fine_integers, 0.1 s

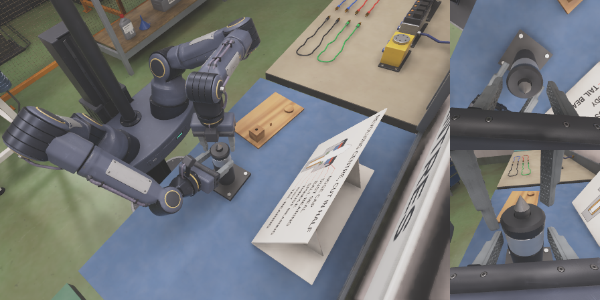R 462 -7 137, -3 94 -34, 100 3 0, 69. L 462 4 187, 0 0 -100, 86 51 -1, 69. Base. Camera 850 -328 832, -45 41 -79, 79 60 -14
46200,-724,13710,-14349,-14768,-10069,6872,46197,361,18690,-15462,-27317,81,6869,0,0,0

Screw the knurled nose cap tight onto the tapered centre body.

46298,-4186,14950,-14349,-14785,-10078,7772,45734,306,22377,-14495,-27877,55,7369,22,-24,3
